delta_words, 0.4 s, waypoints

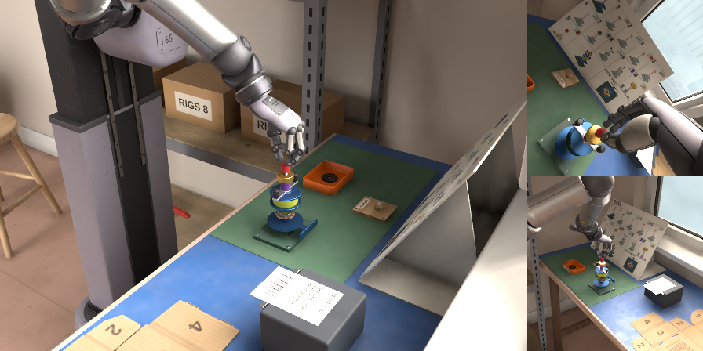R 32 488 893, 0 100 -1, 88 0 -48, 6, tips 12 29 104, 20 46 106, 5 49 105, -8 34 55. Base. Camera 652, -1 51 86, 100 1 0

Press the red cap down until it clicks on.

R down 10 close 6t500507500i500495499m500494500r500500499
